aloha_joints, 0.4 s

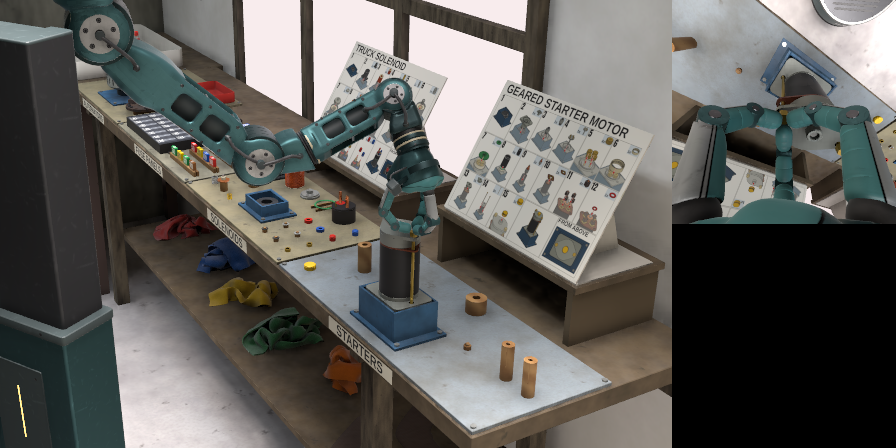R joints 44 40 76 -38 -99 -119, 407 -408 214, 1 1 -100, 45 89 1, 7, tips 0 -11 136, 11 6 137, -10 6 136. Torso joints 827. Base. Camera -1070 -1146 951, 78 48 -40, 52 -85 0
[0.771, 0.697, 1.319, -0.662, -1.729, -2.080, 0.05, 0.000, -0.011, 0.136, 0.011, 0.006, 0.137, -0.010, 0.006, 0.136, 0.827, 0.000, 0.000, 0.000]

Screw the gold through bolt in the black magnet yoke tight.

[0.863, 0.573, 1.551, -0.164, -1.443, -2.929, 0.06, 0.000, -0.016, 0.140, 0.010, 0.005, 0.136, -0.009, 0.005, 0.137, 0.827, 0.000, 0.000, 0.000]
